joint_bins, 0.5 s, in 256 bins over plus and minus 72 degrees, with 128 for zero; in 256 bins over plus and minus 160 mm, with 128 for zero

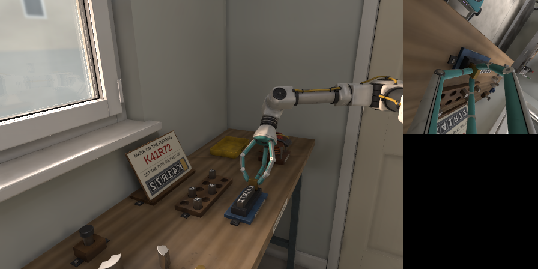R joints 82 82 -79 113 128 -70 -64, 472 -273 55, -2 70 -72, 6 72 70, 18, tips 0 -2 197, 19 11 199, -18 14 198. Torso joints 290. Base. Camera 211 502 499, 48 -81 -32, -87 -50 -4

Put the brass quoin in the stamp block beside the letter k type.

128 128 128 129 127 128 129 2 128 130 127 129 127 129 128 128 129 128 128 128 128
